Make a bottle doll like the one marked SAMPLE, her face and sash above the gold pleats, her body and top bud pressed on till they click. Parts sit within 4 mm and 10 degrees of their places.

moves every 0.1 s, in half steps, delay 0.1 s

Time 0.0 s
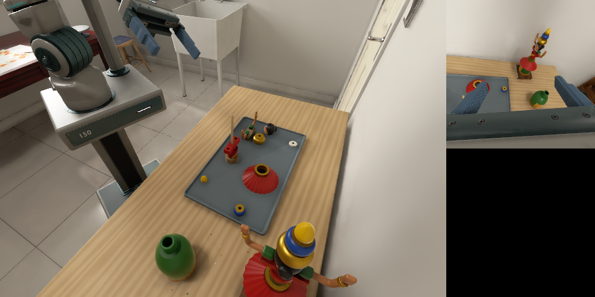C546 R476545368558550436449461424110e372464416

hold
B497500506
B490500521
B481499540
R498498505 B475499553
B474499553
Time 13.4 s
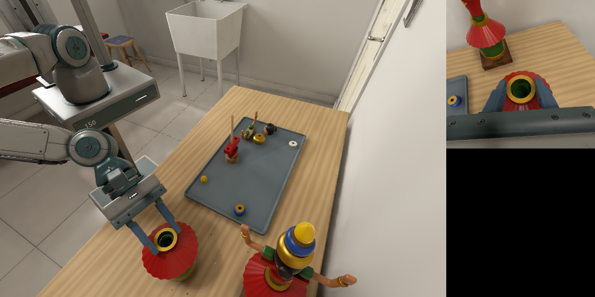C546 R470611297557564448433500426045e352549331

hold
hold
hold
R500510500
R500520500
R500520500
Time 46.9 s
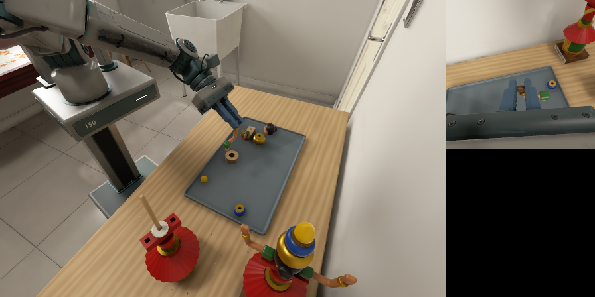C546 R506591361563559450438500421012e405509346

R453468381500510500500
R453468381500510500500
R456470382500508500500e423484496
R459472391499506498500e432490498
R464474405499506498500e448490503
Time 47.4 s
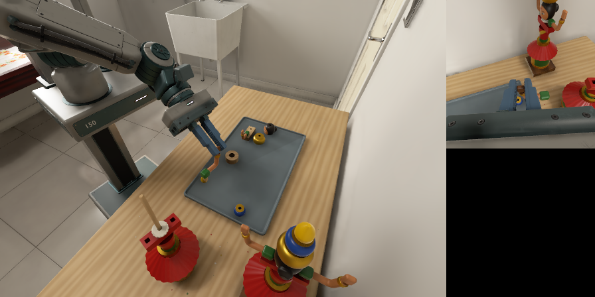C546 R495582330559560446432500426012e383504345

R471480425500506500500e464490506
R477484444e476494504
R487490467498504501500
hold
R500500500500500500500
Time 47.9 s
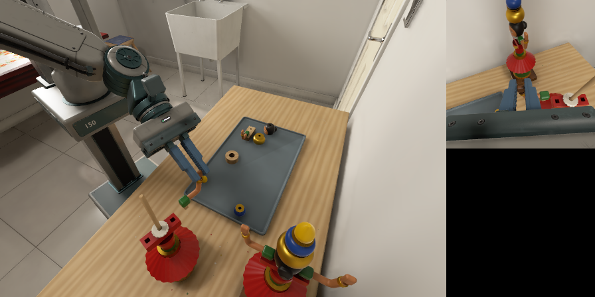C546 R489578314557559443429500429012e378502346

hold
R500500500
R497500499
R484502489
R467502477
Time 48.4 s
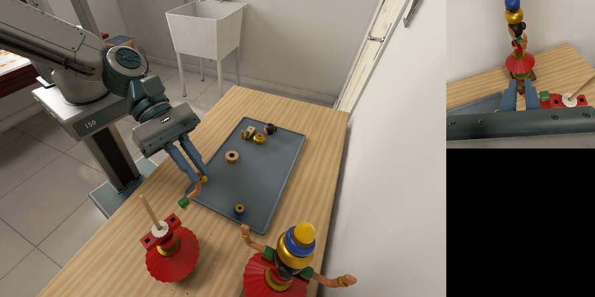C546 R489579314557559443430500429012e376502346

R467510477
R478516484
R491520492
R497516499
hold
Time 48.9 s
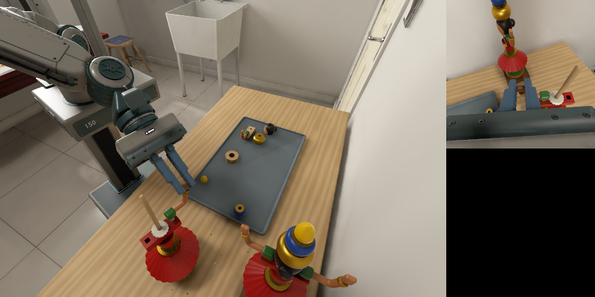C546 R483582310557559443430500429012e372504345

R499506498
hold
hold
R500510500
R500520500500500500514
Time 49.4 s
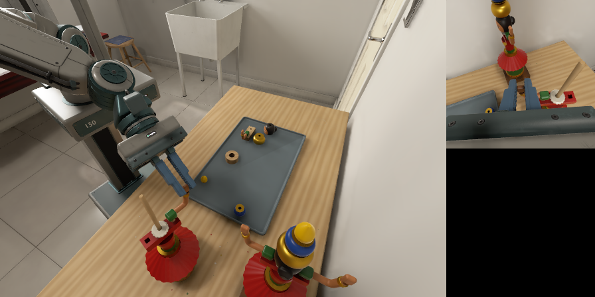C546 R483583310557559443430500429012e372505344

R500518500
hold
hold
hold
hold
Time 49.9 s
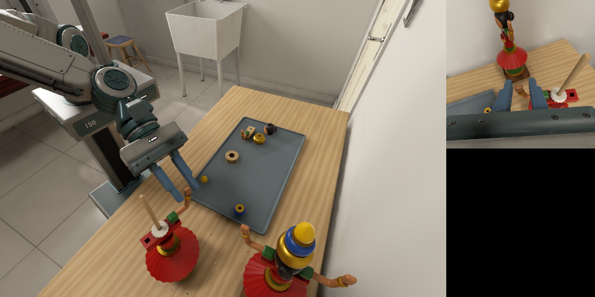C546 R483585310557559443430500429026e372507343

R479488526
R464480556500498500500
R478492592500496500500
R508518611500492500500e521506495
R534540619500490500500e552528478
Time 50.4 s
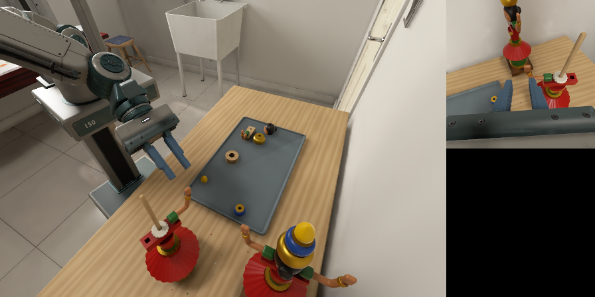C546 R479585327559559445432500427026e371503345

R544546618500490500540e576538474
R546550617501490502540e594542477
R548550617501490502540e604546482
R548550617500490500513
R546550617500490500500
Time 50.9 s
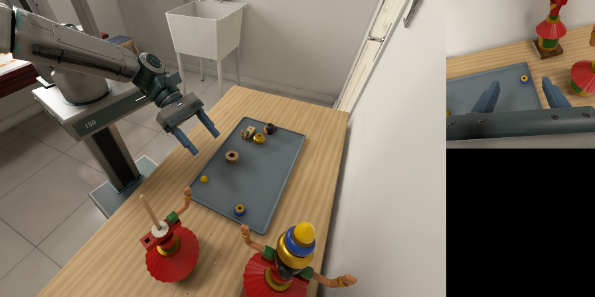C546 R490598358564559451439500421074e395515340

R546550617500490500500
R546550617500488500500
R545552616500488500500
R545550614500490500500
R542544606501492502500e602560546
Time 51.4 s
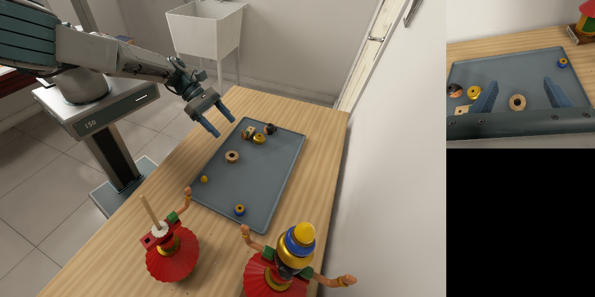C546 R502611389568559457447500415074e427530348

R536538593501492502500
R527532575500492500500
R521524556
R513514532
R504504511502498499500
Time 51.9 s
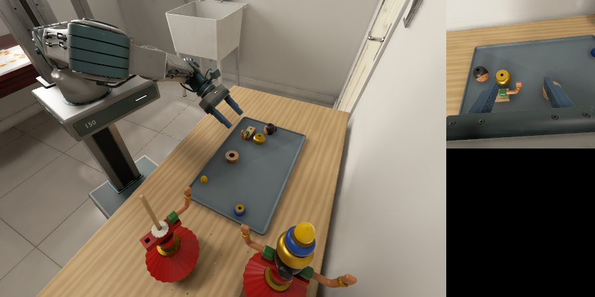C546 R509618407570559460451499413074e443540358

hold
hold
R515520493500498500460
R527542487500498500460
R528548484500500500473
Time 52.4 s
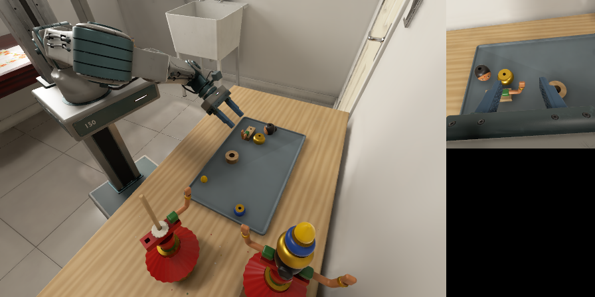C546 R512623406571560462452500412034e443542357

R525540487
R518530490
R512522492
R507512496
hold
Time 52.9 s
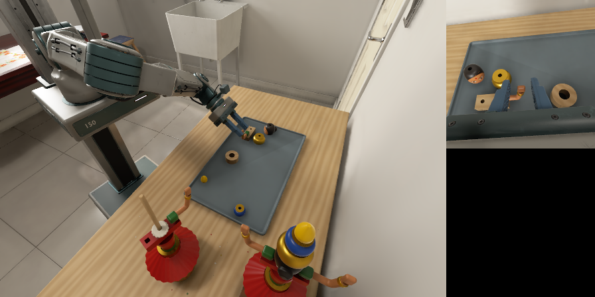C546 R516630403571559461452500412033e445548358

R500500500
R499500498500500500467
hold
hold
hold
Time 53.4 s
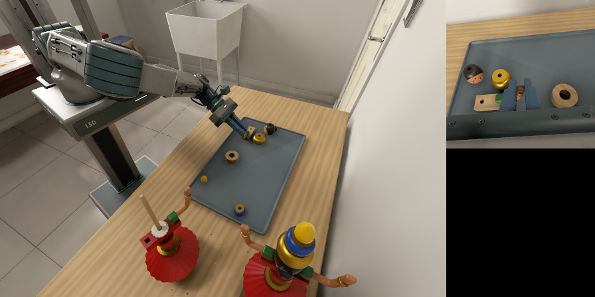C546 R516630403571559462452500412012e445548358

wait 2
R500480500
R497460499
R493440492
R482432479
R462436450500504500500
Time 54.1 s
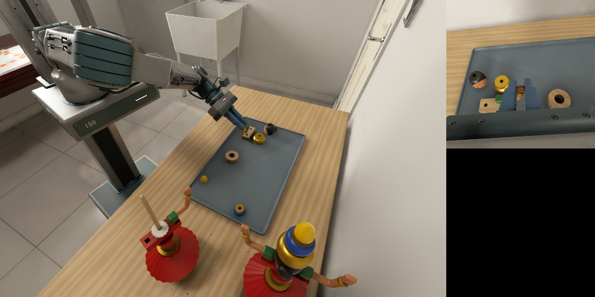C546 R515619401571559461452500412012e440539355

R441444425500506500500
R429452410500508500500e399446445
R426454407500508500500e388446449
R424456405500508500500e381444460
R424454405500508500500e374440471
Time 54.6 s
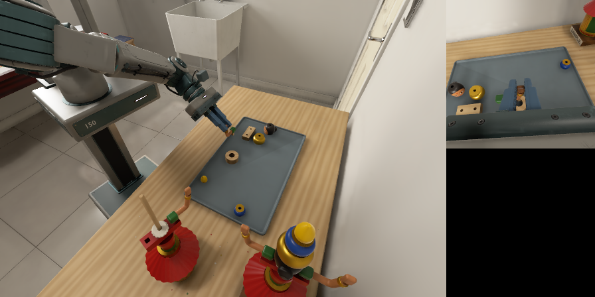C546 R497606378568559457447500415012e414523343

R426456405500508500500
R426456407500508500500
R426456407498508501500
R426456405498506501500
R427456402500506500500
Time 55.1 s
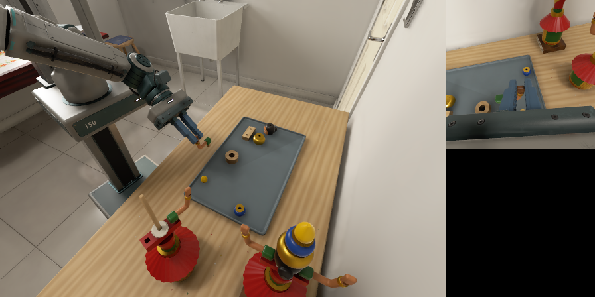C546 R478594353565559452441500419012e379508342

R429458402500508500500e377460535
R434460398500508500500e393468540
R437466395500508500500e411470543
R441468389500508500500
R445472388500508500500
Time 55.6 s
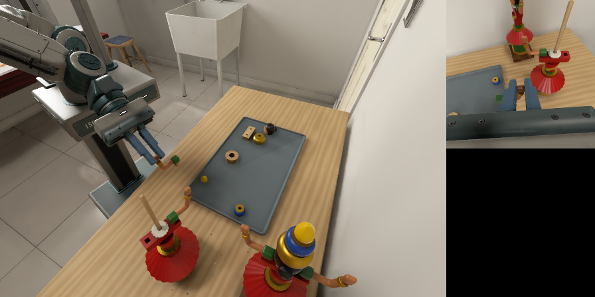C546 R461584325561560448436500424012e353498353

R451476386500508500500
R457478386497508499500
R464482392497508499500
R469488403500506500500
R478492423500504500500
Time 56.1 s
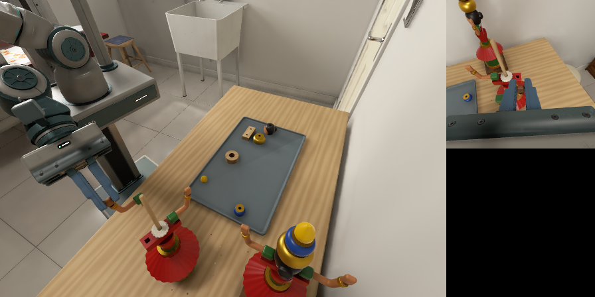C546 R450579296558559444431500428012e348496357

R487494441500504500500
R493496467
hold
hold
hold
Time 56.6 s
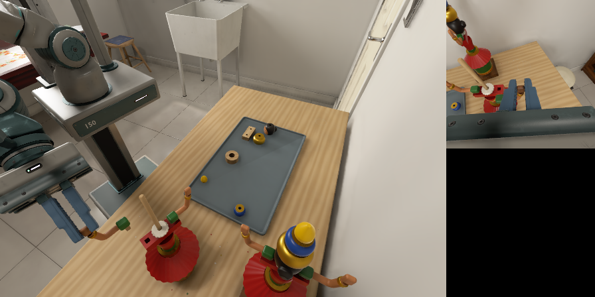C546 R449578288557559443430500429012e350496356

R523502488
R545504478500502500500
R548512480
R533516487
R515518493500502500500
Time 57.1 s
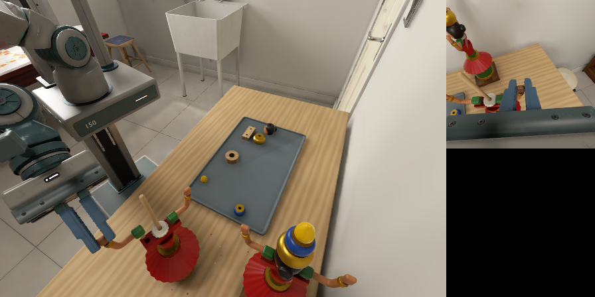C546 R457580285557559443429500430012e357498352

R503516497
R500508500
hold
hold
R500512500
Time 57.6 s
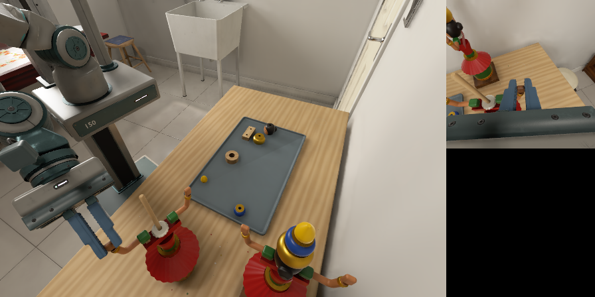C546 R458583284556560443428500430012e357500350

R500520500500500500514
R500516500
hold
R501500502
hold
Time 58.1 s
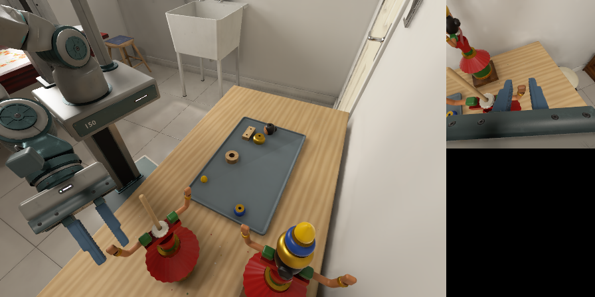C546 R458585284556560442428500430026e357503348

hold
R482488527500498500500
R470480556500496500500
R491490587500488500500
R531514605500478500500
R562532610500472500500
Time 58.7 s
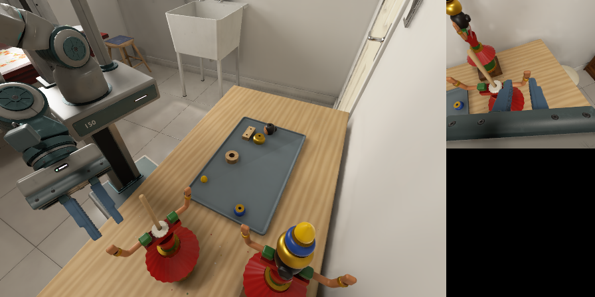C546 R455583298560559446433500426026e350501352

R574538606500470500537
R578540605500470500500
R579542604499470498500
R578542605499470498500
R576542605500470500500
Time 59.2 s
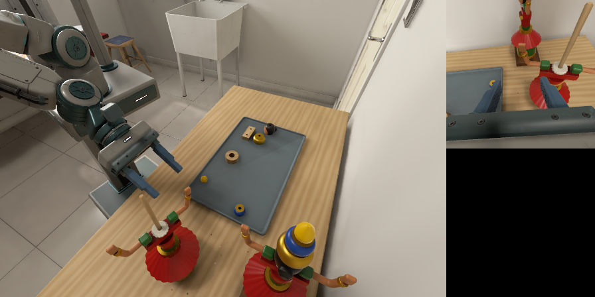C546 R474594326572559464455500411063e359513341

R576542605500470500500
R576542605500470500500
R576542605502470499500
R576540605500470500500
R574540606500470500500
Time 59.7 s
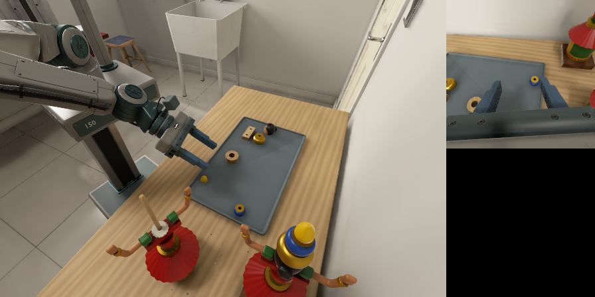C546 R494605354579559485481500402063e381526334

R574542606500470500500
R573542604502472499500
R573540604499472498500
R571540605499470498500
R571540605500470500500
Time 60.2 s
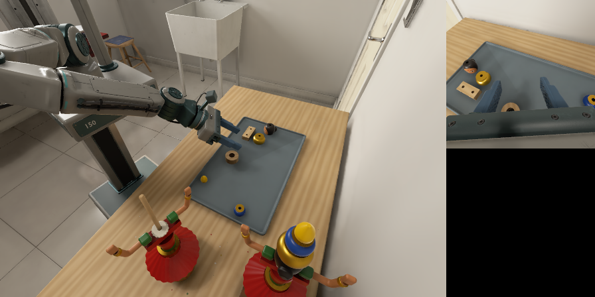C546 R513616383581558506508499400063e406539335

R571542605502470499500
R569542603500470500500
R564536595500474500500
R556530585500478500500
R544526568502480499500
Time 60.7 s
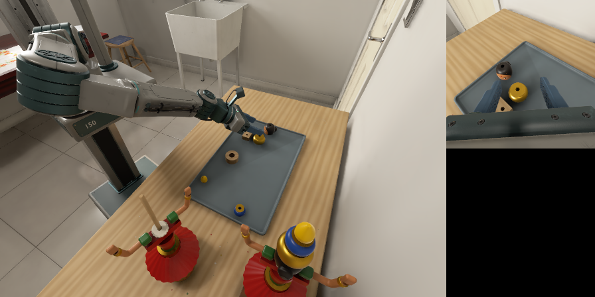C546 R531627410577558527533500406063e430548345

R534520550500484500500
R520510527500492500500
R506504511
hold
hold
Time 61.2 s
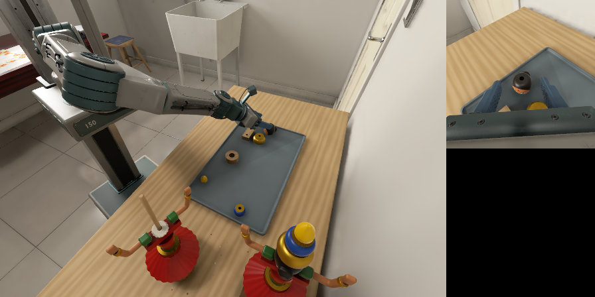C546 R537630419574558534542500409063e436551350

hold
hold
R515520506
R529540511
R532550514500502500500
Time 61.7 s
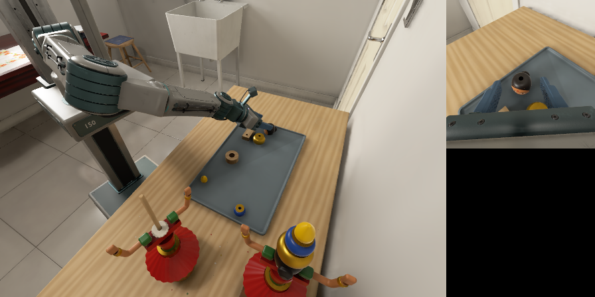C546 R540634420574558534542500409063e439555351

R527542512
R520532508
R515524506
hold
hold
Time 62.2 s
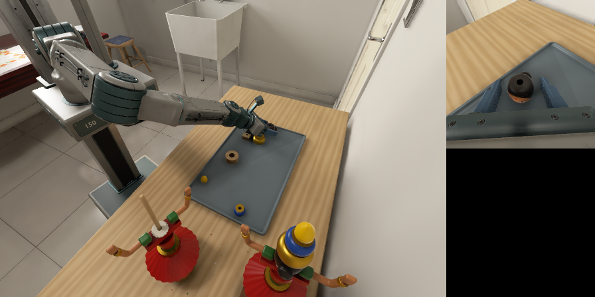C546 R545642422574558533541500409063e443562355

R500500500
R500500500500500500460
R500500500500500500460
R500498500500500500460
R500500500500500500490
R500500500500500500490
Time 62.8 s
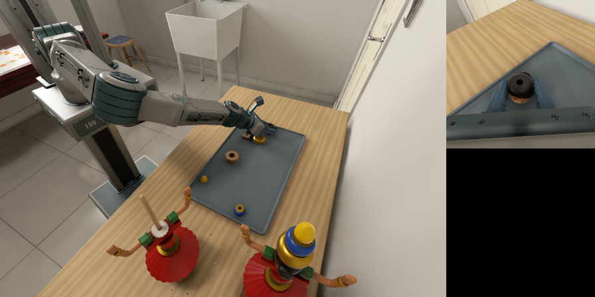C546 R545642422574558533541500409039e443562355

R498500501500500500490
hold
hold
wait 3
R498468494
R493436485500502500500
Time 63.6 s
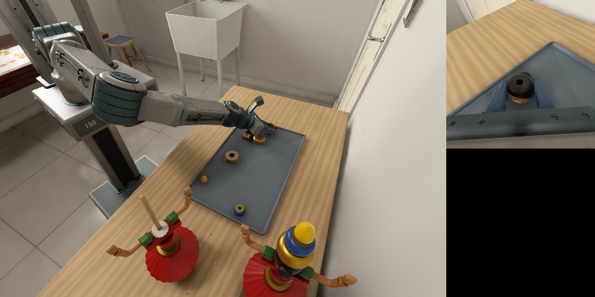C546 R545640422574558533541500409039e442561354

R477416457500508500500
R462416431500512500500
R452418413500514500500e432414460
R448420410500516500500
R448422408500518500500
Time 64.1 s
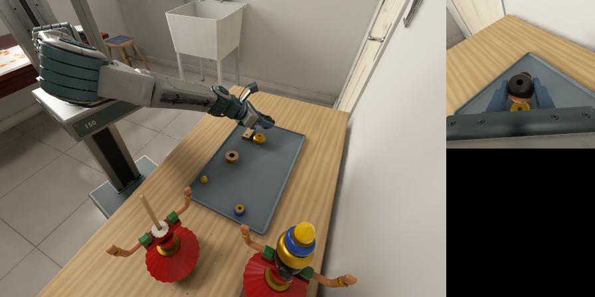C546 R535618404578558524530500405039e428539346

R448422408500518500500
R447422406500516500500
R448422408500516500500
R447424406500516500500
R448424408500516500500
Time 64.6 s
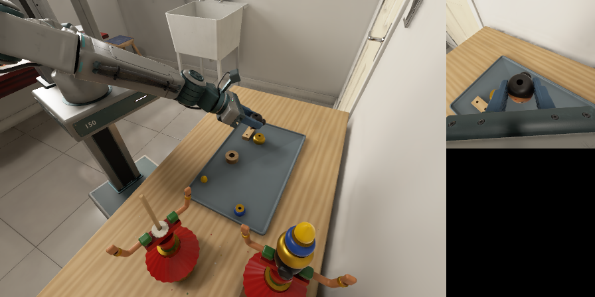C546 R522598379581558512515500401039e405518342

R448424408500516500500
R448422408500518500500
R448422408500518500500
R446424408500516500500
R447426406500516500500
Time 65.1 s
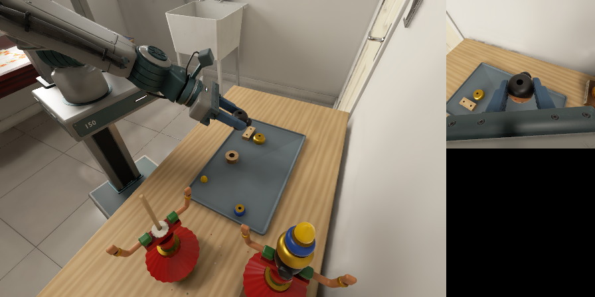C546 R508578354581558499499500400039e385497351

R444428403500518500500
R443436399500518500500
R440444396500518500500
R438454392500520500500
R436464391500520500500
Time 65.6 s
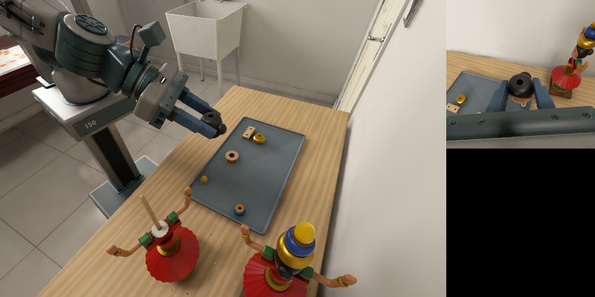C546 R492562327580558486483500402039e374484364

R435476389500520500500
R434486387500520500500e480502498
R440496396500520500500
R446504408500518500500
R456508426498514501500
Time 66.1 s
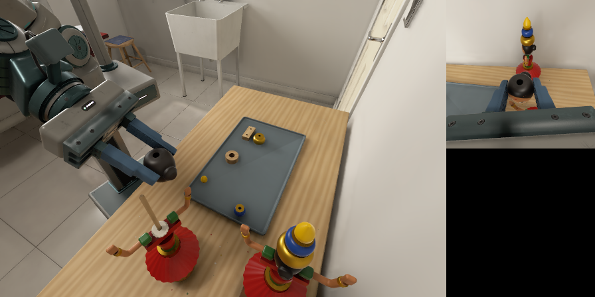C546 R477558299577558473466501406039e370484364

R466508444498512501500
R481504468
hold
hold
hold
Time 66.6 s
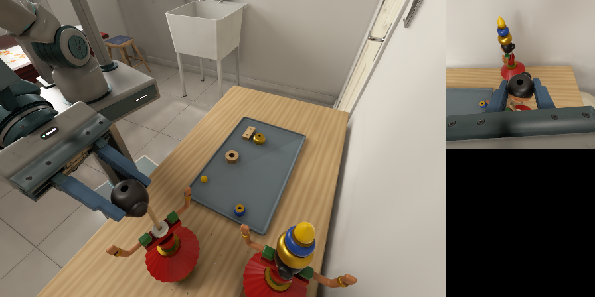C546 R472559292575558468461500408039e369485362

R496502520
R494506538
R494510534
R497518516
R499520504
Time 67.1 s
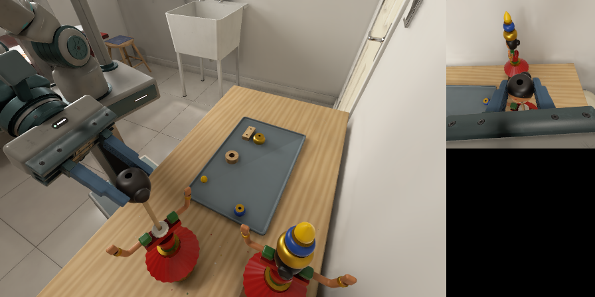C546 R471562297575558468461500408039e365485363

R498516501
R500508500
hold
hold
hold
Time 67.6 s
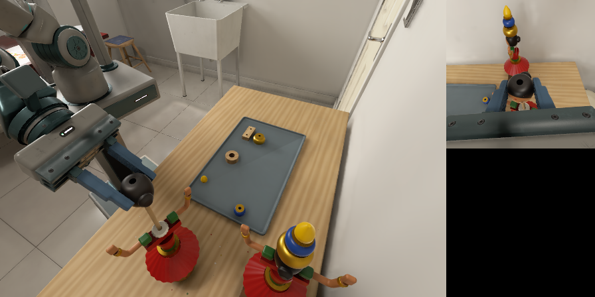C546 R471564297575558468461500408039e365487361

R500520500
R500544500
R500564500
R500570500
R500570500
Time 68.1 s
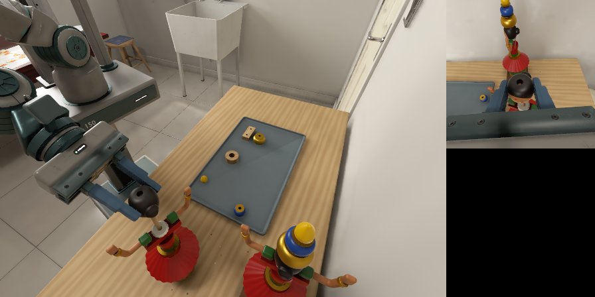C546 R471576297575558468461500408039e361496353

R500564500
R498554501
R500544500
R500532500
R500522500500500500514
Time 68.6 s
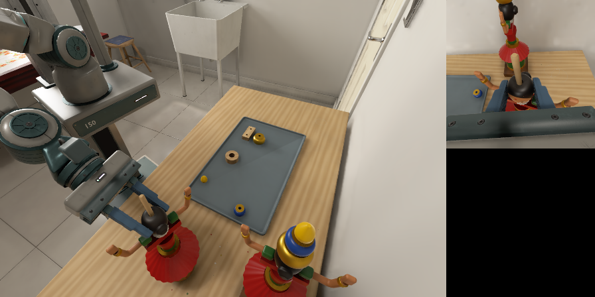C546 R471589297575558468461500408039e357509344

R500512500
hold
hold
hold
hold
R474492517
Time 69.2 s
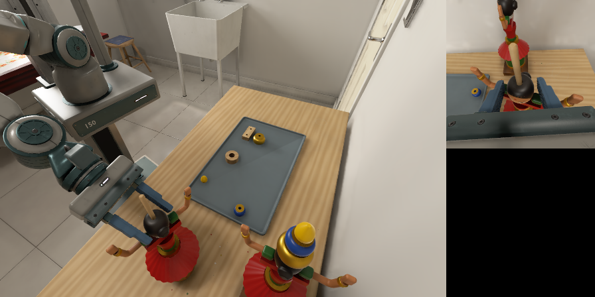C546 R471591297575558468461500408053e357510343

R452486539
R464498573
R497518602501502502513e473514501
R526534614e501526483
R538538614503502501500e524538471
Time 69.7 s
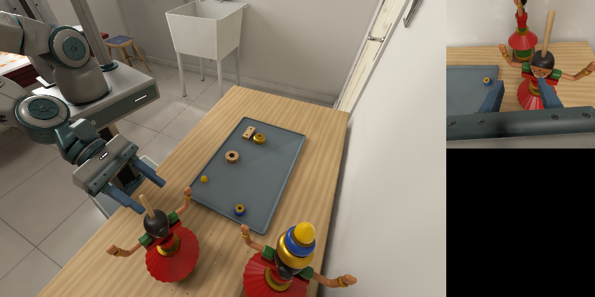C546 R466593318574559467460499408066e348512345

R542542612e540546461
R544544612501502502500e558548459
R546542611501502502500e577552459
R550542610501502502500e597556461
R555542606501502504500e613556466
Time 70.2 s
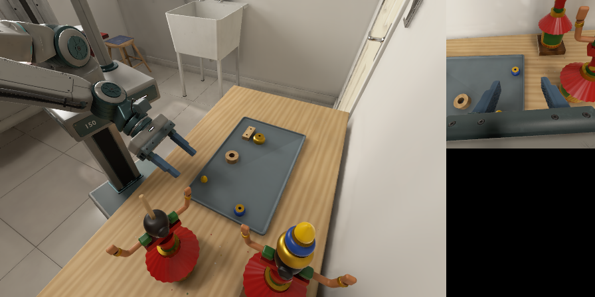C546 R478604347573560467459500409066e365525334

R558544603e627558476
R562544602503502501500
R564542601503502501500
R569542597501502502500
R572542596501502502500
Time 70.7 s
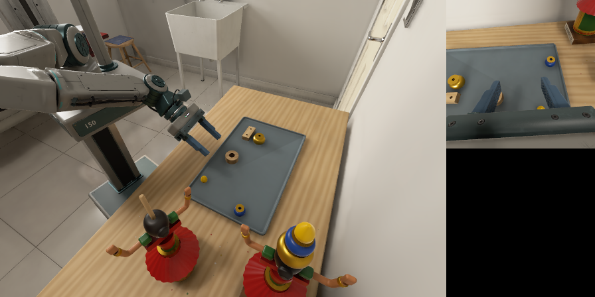C546 R494615374571562466457500410066e401541333

R574542593501502502500
R575542591501502504500
R578542588
R577540586501502502500e604556564
R570536578
